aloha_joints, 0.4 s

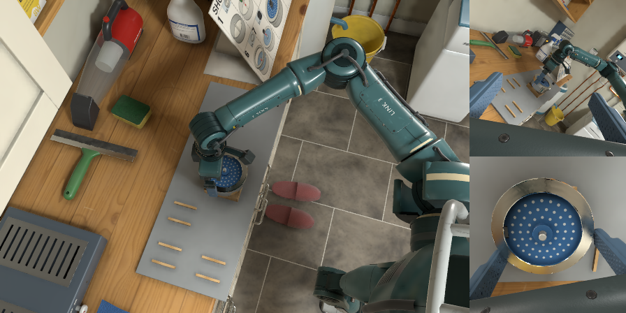R joints 103 47 -110 89 -80 81 -147, 511 -274 84, -1 0 -100, -9 100 0, 110. L joints 26 31 16 117 -75 81 -5, 430 201 297, 35 -94 -7, -84 -34 42, 110. Torso joints 419. Base. Camera 354 106 1064, 11 -39 -91, -98 -19 -4
[0.460, 0.547, 0.273, 2.050, -1.309, 1.415, -0.083, 1.00, 1.804, 0.828, -1.919, 1.547, -1.400, 1.406, -2.560, 1.00, 0.419, 0.000, 0.000, 0.000]

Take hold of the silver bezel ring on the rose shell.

[0.460, 0.547, 0.273, 2.050, -1.309, 1.415, -0.083, 1.00, 1.802, 0.829, -1.915, 1.551, -1.402, 1.407, -2.593, 0.95, 0.419, 0.000, 0.000, 0.000]
